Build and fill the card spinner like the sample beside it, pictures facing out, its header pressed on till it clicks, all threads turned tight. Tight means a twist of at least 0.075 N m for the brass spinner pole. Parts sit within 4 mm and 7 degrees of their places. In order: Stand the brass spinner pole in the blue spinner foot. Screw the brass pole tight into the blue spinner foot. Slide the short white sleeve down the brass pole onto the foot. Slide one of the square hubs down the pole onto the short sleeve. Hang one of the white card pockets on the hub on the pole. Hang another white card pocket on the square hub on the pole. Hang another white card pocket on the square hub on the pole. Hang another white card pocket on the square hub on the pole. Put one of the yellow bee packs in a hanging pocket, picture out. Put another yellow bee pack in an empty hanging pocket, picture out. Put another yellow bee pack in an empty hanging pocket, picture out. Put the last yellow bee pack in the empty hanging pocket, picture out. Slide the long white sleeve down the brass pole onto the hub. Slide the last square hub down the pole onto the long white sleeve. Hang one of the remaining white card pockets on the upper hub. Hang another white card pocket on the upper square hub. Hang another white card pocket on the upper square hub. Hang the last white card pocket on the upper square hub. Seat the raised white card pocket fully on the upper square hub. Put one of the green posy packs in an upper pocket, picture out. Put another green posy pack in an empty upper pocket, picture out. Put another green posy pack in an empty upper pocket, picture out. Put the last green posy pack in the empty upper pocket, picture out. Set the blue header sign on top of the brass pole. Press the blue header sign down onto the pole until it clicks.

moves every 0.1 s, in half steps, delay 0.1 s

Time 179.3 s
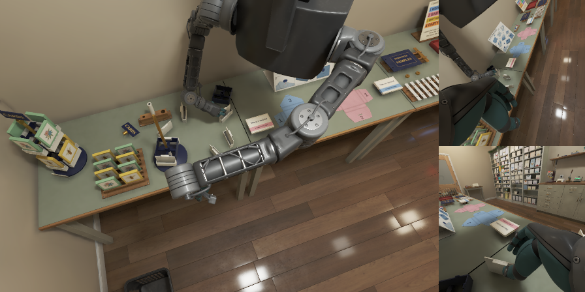C562 R500799473538581545576500435033t515523625i524571626m507571625r490540567e478694520 L486698317490596474466472410023t515472625i524434626m506434625r490460566e558644346

R500502500
hold
hold
hold
R509520510t500506500i500494500m500495500
R519540518
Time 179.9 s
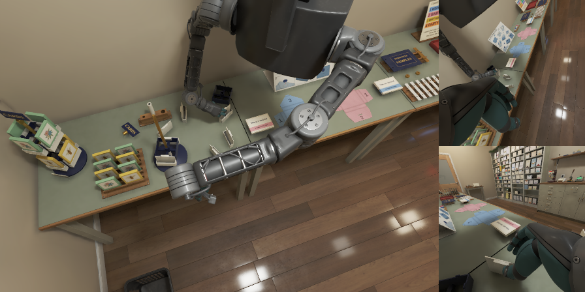C562 R500800474538581545577500436032t515523625i524570626m507571625r490540567e478694520 L486698317490596474466472410023t515472625i524434626m506434625r490460566e558644346

R524546520t500506500i500494500m500495500
R517536516t500505500i500494500m500495500
R507520511t500505500i500494500m500495500
Rt500505500i500494500m500495500
Rt499505500i500493500m500494500
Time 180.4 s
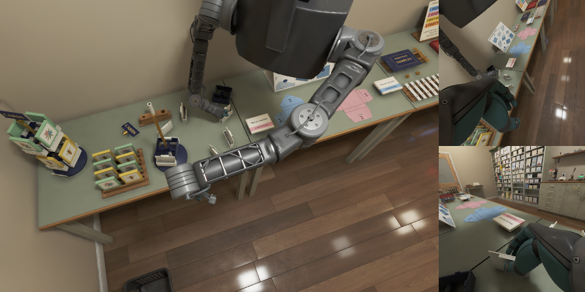C562 R504808477538581545577500436014t516532625i524560626m507562625r490540565e481698517 L486698317490596474466472410023t515472625i524434626m506434625r490460566e558644346

Rt499501500i500493500m500495500
Ri500493499m500494499
Ri500498499m500494500
R501502502t500501499m500495500
Rt501509498i499496499m499500499
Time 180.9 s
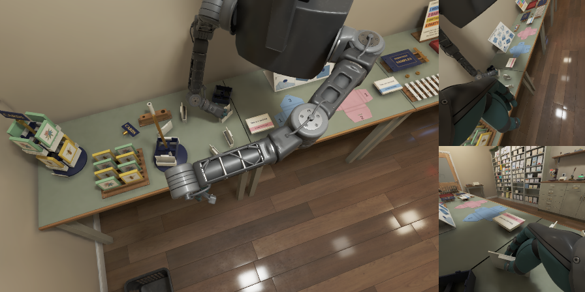C562 R504808478537581545577500436007t515531625i524554626m507554626r490540565e481697517 L486698317490596474466472410023t515472625i524434626m506434625r490460566e558644346

Rt501515496i498493498m499498497r500500498
Rt502519494i498491497m499495496r500500497
R502498499t501518494
R499486498i498491496r500500497
R491472498t501514496i498492497m500495498r500500497
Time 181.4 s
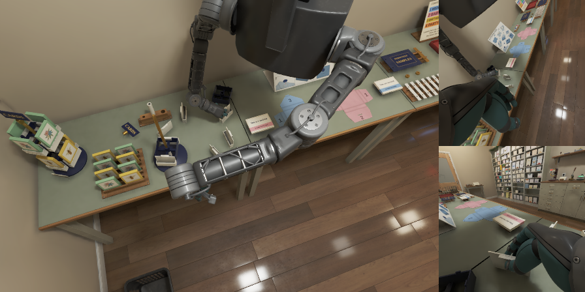C562 R504808478538581545577500436005t515534625i524553626m506555625r490540562e481698517 L486698317490596474466472410023t515472625i524434626m506434625r490460566e558644346

R464462489499500498500t502512496m500495498
R438458477499498496500t502512497i498493498r500501497
R410454464498500494500t502513496i498492497
R394452460500504492500t502515496i498491497m499494497r500501497
R387450458500514492500t502516495m499493497r500501498
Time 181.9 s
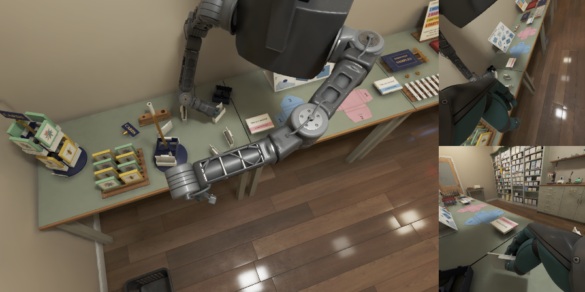C562 R490798472540580544577498436005t514534625i524553626m507555625r490541558e475694518 L486698317490596474466472410023t515472625i524434626m506434625r490460566e558644346

R387452456500524494500
R388452456498536494500i497491496r500501499
R388452454498544494500t503516495
R387452452499550496500
R389454451499550496500
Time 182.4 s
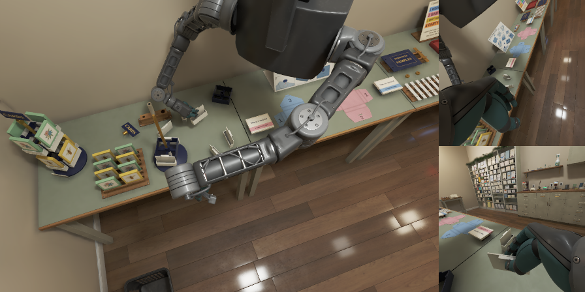C562 R462785460555578530555493417005t514534625i525553626m506555625r490543556e465693514 L486698317490596474466472410023t515472625i524434626m506434625r490460566e558644346

R391454451499552496500
R393456448498554499500
R394458446498558501500
R397458443500560500500
R401462440500564500500
